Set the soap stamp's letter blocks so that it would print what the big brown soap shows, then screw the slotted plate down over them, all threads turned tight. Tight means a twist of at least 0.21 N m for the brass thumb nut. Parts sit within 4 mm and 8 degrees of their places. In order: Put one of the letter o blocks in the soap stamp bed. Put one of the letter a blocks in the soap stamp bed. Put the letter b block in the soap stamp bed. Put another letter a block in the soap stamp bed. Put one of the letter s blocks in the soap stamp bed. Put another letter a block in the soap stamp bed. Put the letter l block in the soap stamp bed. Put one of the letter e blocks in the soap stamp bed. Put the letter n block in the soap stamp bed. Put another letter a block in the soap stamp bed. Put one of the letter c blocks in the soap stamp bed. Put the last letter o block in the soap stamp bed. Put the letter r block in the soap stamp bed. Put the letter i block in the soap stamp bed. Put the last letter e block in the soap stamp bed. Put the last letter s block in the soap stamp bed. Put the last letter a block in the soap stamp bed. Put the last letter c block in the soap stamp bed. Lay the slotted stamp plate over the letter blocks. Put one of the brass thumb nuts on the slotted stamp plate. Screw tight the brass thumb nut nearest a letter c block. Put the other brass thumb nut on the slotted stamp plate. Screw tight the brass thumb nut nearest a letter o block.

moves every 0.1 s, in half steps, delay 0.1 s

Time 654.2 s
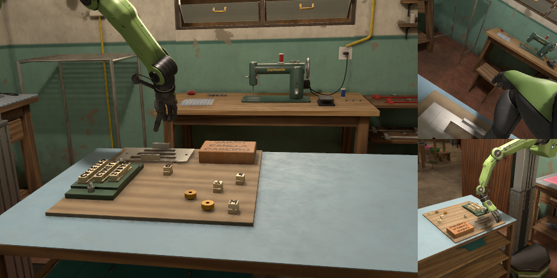C516 R458582567488599500510501599096t515469612i521624612m504625613r487625609e420478543

R490508450502504498500
R495506474
hold
R500500500
hold
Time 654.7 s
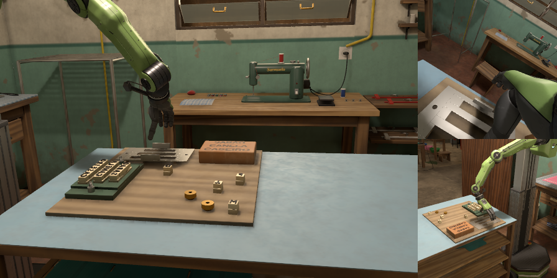C516 R457584558489599501512500599096t515469612i521624612m504625613r487625609e417481541

hold
hold
R497504478500504498500
R494512462500506496500
R490536468497506488500
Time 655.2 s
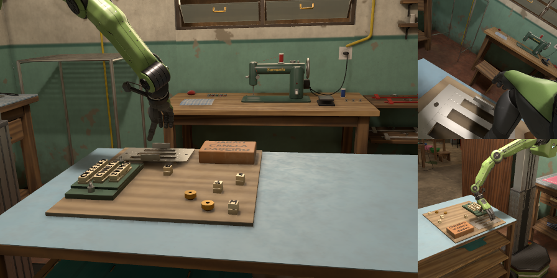C516 R456585554490600501515500599096t515469612i521624612m504625613r487625609e416483540

R491556488497502478500
R494556498497500478500
R498544502497500482500
R500524502498500490500
hold
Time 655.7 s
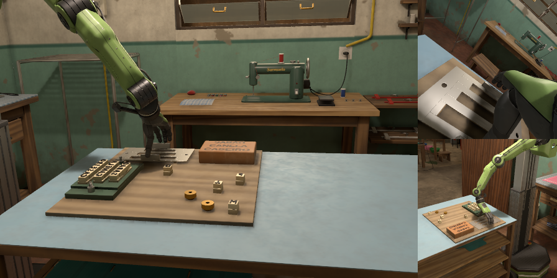C516 R455597553506600499516500599096t515469612i521624612m504625613r487625609e409492540

hold
hold
R500500500
Rt500504502i500494504m500496503r500497503
Rt500505503i500493505m500495504r500496503
Rm500495504r500496504
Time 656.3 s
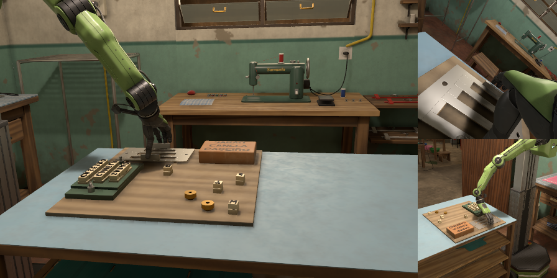C516 R455597552506600499516500599096t515472614i521620616m504621616r487622611e409492540

Ri500494504m500495504r500496503
Rt500501501i500494504m500495504r500496503
Rt500502501i500496502m500494503r500495504
Rt500499500i500500499m500494504r500495503
Rt500498498i500501499m500494503r500495503
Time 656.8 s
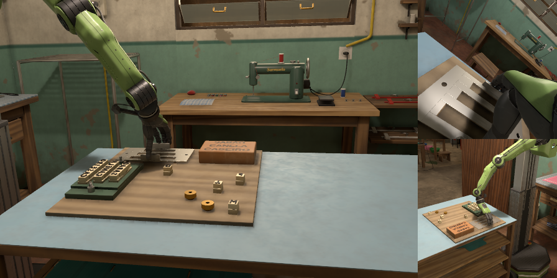C516 R455597552506600499516500599096t515474615i521615619m504614622r488616617e409492540

Rt500499499i500499500m500499500r500493504
Rt500509503i500495502m500499499
Rt500516507i500491504m500497500r500497501
Rt500520508i500490504m500495501r500496501
Rm500493501r500495502
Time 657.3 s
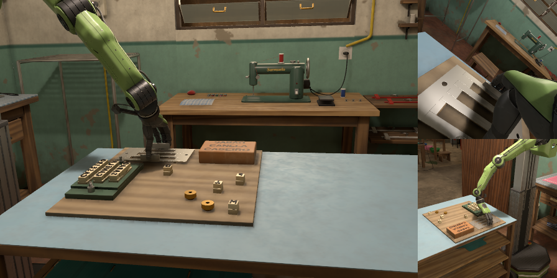C516 R455596552506600499516500599096t516477617i521614619m504613622r487612619e410492540

Rt499517506i500489504r500496501
Rr501495501
Rt498517505
hold
R500498500m501493502r500497501
R502488500502500504500
R502472500502500510500
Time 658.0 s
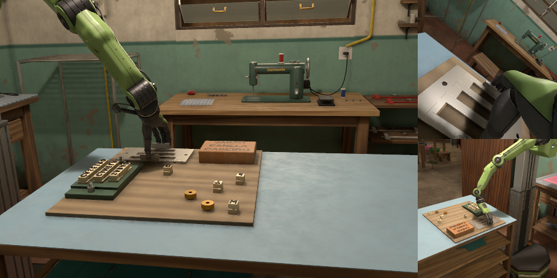C516 R455596552505600499516500599096t516478618i521614619m504613622r488613619e410491540

R504458498503500516500t497515504i499488504
R502448500503500520500
R504450500503500518500
R502460500503500516500
R500478500t497514504r501495502
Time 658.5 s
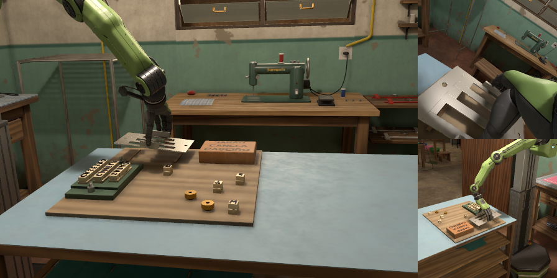C516 R456584552489599501516500599096t516478618i521614619m504613622r487613618e415483539

hold
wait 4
R498498500
Rt496513504m500491502r501494502
hold
hold
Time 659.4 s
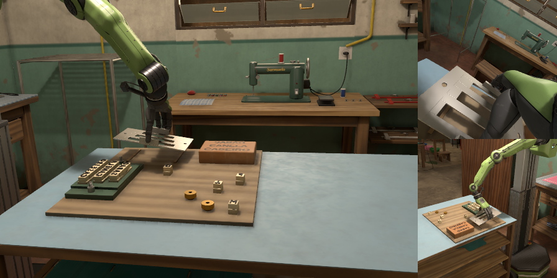C516 R456584552488599502516500599096t514478618i521613620m504613622r488613619e416482539

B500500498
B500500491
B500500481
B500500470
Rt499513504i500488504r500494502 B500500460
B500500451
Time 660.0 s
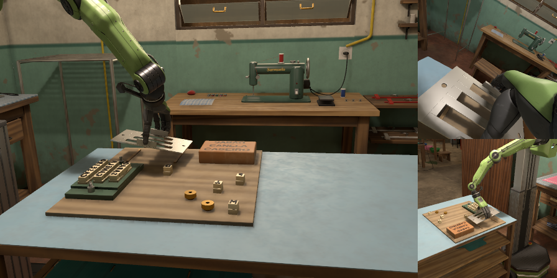C516 R454583543488599502522500598096t514478618i521613620m504612622r488613619e413482531

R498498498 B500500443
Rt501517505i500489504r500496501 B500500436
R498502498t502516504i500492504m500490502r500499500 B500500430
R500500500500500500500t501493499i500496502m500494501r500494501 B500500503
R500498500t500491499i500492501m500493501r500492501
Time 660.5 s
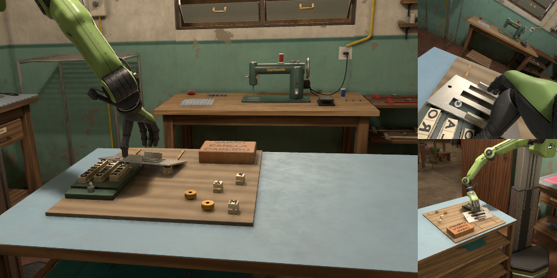C516 R444584511489599505543501590087t515498624i521599626m504600625r488607621e403483512

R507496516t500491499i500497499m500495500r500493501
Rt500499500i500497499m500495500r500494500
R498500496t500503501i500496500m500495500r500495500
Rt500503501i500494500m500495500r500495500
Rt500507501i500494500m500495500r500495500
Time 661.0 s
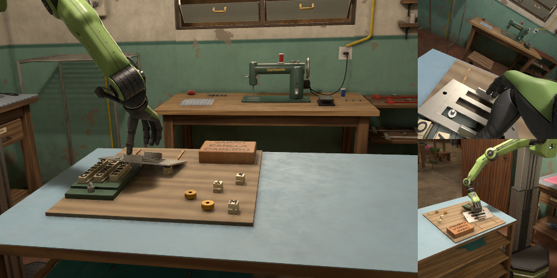C516 R449583523488599504535501594088t515489623i521591625m504592625r488596621e407482518

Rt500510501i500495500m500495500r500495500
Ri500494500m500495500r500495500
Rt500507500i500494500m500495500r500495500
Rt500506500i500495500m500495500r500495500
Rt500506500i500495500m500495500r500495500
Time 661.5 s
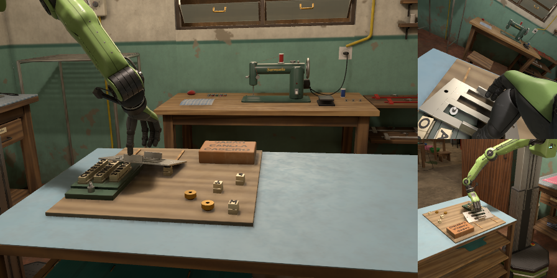C516 R449583523488599504536500593067t515501624i521582625m504584625r488588621e407482518

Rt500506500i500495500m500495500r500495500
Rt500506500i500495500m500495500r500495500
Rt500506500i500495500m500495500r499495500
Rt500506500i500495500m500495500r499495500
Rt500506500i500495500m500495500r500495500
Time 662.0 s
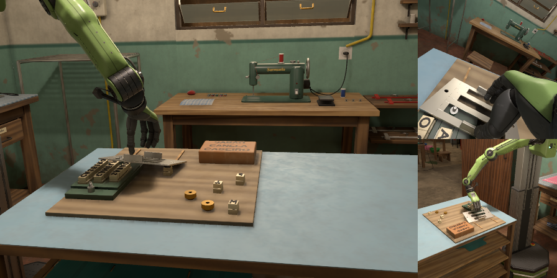C516 R449583523488599504536500593050t515510624i521574625m504576625r487580621e407482518

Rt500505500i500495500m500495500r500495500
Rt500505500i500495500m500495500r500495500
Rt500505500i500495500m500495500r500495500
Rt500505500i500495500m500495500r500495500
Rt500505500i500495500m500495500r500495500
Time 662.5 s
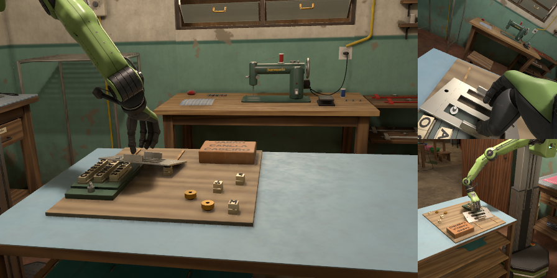C516 R449583523488599504536500593034t515518624i521566625m504568625r487572622e407482518

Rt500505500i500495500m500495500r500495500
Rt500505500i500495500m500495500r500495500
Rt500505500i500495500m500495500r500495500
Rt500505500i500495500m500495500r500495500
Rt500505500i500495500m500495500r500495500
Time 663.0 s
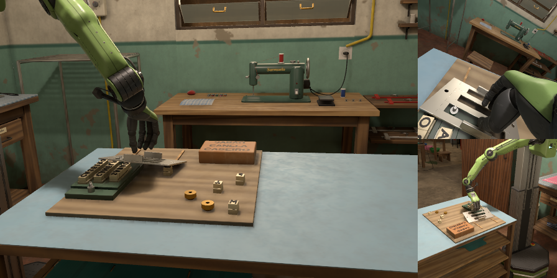C516 R449583523488599504536500593019t515525624i521559625m504560625r487564622e407482518

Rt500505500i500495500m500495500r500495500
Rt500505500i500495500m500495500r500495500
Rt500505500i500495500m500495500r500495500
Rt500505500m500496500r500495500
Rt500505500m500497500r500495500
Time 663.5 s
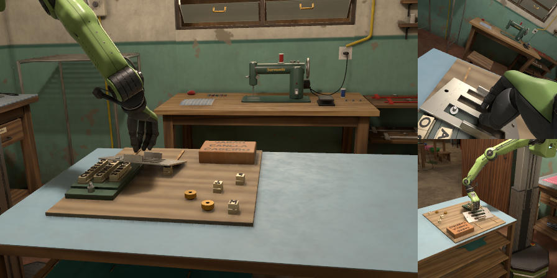C516 R449583523488599504536500593005t515533624i521552626m504552625r487556622e407482518

R500498502t500498500i500511500m500510500r500507500
R502494506498500502500t500488500i500519500m500520501r500515500
R505490512498498504500t500480500i500527500m500522500r501519500
R505494518496498504500t500475500i500527500m500526500r500527500
R505498522492498504500t500474500i500527499m500527499r500523501
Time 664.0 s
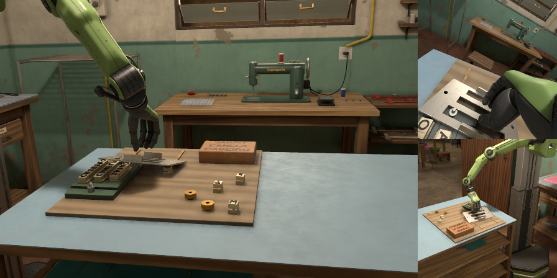C516 R449582524486599503535502594037t515521625i521573626m504572626r488571622e409480518

R505500524492498502500t500474499i500523500m500525500r500528500
R507498524492498502500t500474495i500526494m500524497r500522498
R507500524492498500500t500477493i500524490m500526491r500527491
R505500520494498500500t500478489i500521488m500523488r500523488
R503500512t498485491i500514491m500514491
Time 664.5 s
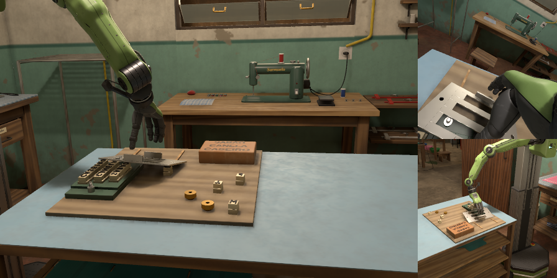C516 R451582530485599495533510594096t515481620i521614619m504614620r487613617e413474519

Rt497492494m500507495r500508495
Rt500498497r500503498
hold
hold
hold
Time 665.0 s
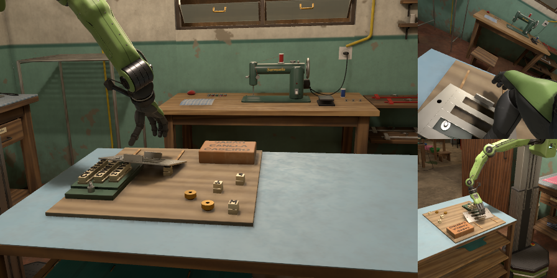C516 R451582531485599495533510594096t515469611i521624612m504625613r487625610e413474519

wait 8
R500498498
hold
hold
hold
R496510500494498496500
